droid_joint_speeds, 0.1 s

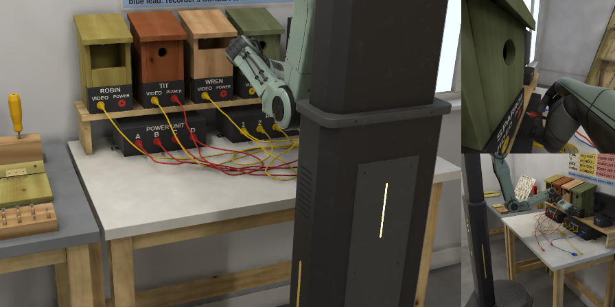R joints 1 6 101 -50 -82 101, 608 -176 144, 48 -22 -85, -13 -98 17, 0, tips 22 41 129, 25 65 131, 8 54 76, -13 52 67. Torso joints 734. Base. Camera -967 624 630, 86 -35 -36, -38 -93 1

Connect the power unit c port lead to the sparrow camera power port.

[-0.01, 0.04, -0.07, -0.01, 0.01, 0.02, 1.00, 0.000, 0.000, 0.000, 0.000, 0.000, 0.000, 0.000, 0.000, 0.000, 0.000, 0.000, 0.000, 0.000, 0.000, 0.000, 0.00]
